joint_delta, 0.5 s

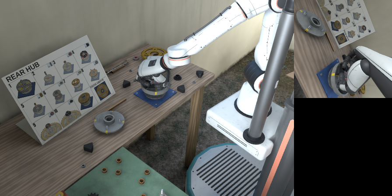R joints -59 -4 130 -72 47 52, 409 326 79, 22 -30 -93, 86 51 3, 11, tips 24 41 155, 27 84 157, 9 61 93, -14 58 83, -30 58 75. Torso joints 394. Base. Camera -483 1052 957, 61 -47 -64, -62 -78 -1

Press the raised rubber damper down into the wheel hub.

R504509491501497497489t502515494i502484492m500502497r500502497l500501498 B500500500
